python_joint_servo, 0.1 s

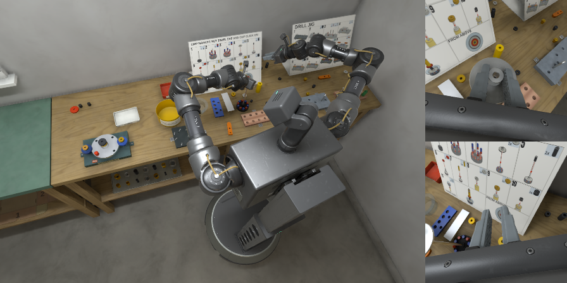R joints 109 64 -112 105 -34 -3 -79, 642 -357 270, 66 38 -64, 50 -87 0, 15. L joints 100 -2 -105 92 -33 -19 -59, 553 -199 240, 39 -66 -64, -86 -50 0, 22. Torso joints 744. Base. Camera -172 424 1244, 41 -24 -88, -44 -90 4
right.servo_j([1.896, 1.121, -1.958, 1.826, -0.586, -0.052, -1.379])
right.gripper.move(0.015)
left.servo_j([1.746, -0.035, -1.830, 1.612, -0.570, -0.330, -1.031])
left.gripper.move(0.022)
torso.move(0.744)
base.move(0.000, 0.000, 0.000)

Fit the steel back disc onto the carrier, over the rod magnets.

left.servo_j([1.740, -0.033, -1.834, 1.616, -0.564, -0.338, -1.036])
left.gripper.move(0.000)
